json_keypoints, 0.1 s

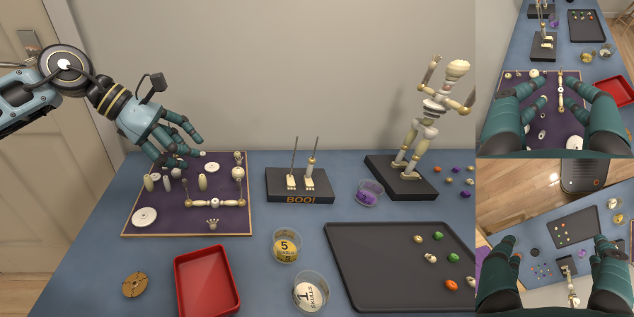R 381 -280 298, 0 0 -100, 0 100 0, 112, tips 19 -66 131, 19 66 131, -19 66 131, -19 -66 131. L 443 241 145, 26 -70 -67, -94 -34 -1, 27, tips 19 22 131, 19 -22 131, -19 -22 131, -19 22 131. Base. Head 20 37. Camera 134 30 402, 75 27 -61, 34 -94 0
{"right": {"points": [381.1, -280.3, 418.3, 380.8, -346.0, 298.2, 380.9, -214.3, 298.3], "thumb": [18.6, -65.9, 131.1], "index": [18.6, 65.7, 131.2], "middle": [-18.6, 65.7, 131.2], "ring": [-18.6, -65.7, 131.2]}, "left": {"points": [411.6, 324.5, 225.1, 420.3, 232.8, 144.7, 464.7, 248.9, 144.9], "thumb": [18.6, 21.8, 130.8], "index": [18.6, -21.6, 131.2], "middle": [-18.6, -21.8, 131.0], "ring": [-18.6, 21.9, 131.0]}, "base": [0.0, 0.0, 0.000], "head": [0.346, 0.650]}

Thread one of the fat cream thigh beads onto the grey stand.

{"right": {"points": [381.0, -280.1, 418.2, 380.8, -345.9, 298.2, 380.8, -214.2, 298.3]}, "left": {"points": [411.5, 387.7, 198.2, 412.9, 299.7, 113.3, 458.3, 312.9, 113.4], "index": [18.6, -21.7, 131.2], "middle": [-18.6, -22.0, 131.0], "ring": [-18.6, 22.0, 130.9]}, "base": [0.0, -0.1, 0.000]}
